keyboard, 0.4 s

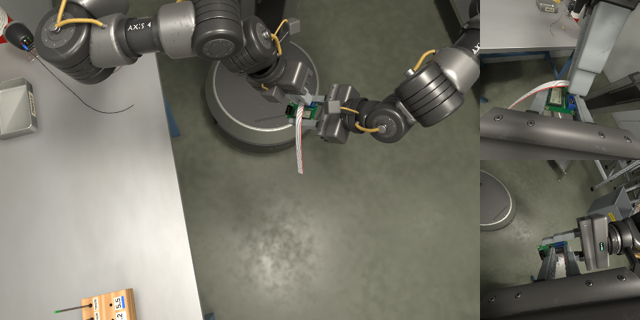R 127 718 342, 57 82 -6, 75 -55 -36, 16. L 131 773 336, -71 63 33, 31 -14 94, 39. Camera 961, 0 96 28, 100 0 0

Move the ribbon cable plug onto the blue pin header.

R> k1 x16 L> x10
